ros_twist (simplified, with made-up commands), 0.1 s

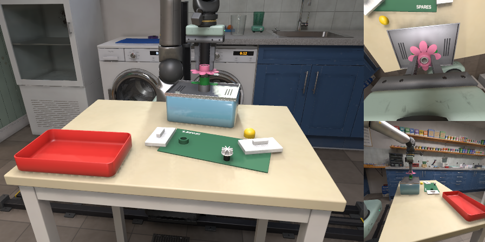R 399 176 173, 0 0 -100, -13 -99 0, 33. Camera 1230 224 360, -90 -13 -41, -14 99 -1

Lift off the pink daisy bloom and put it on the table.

twist: {linear: {x: -0.008, y: 0.026, z: 0.170}, angular: {x: 0.00, y: 0.00, z: 0.00}}
gripper: {position: 0.001}
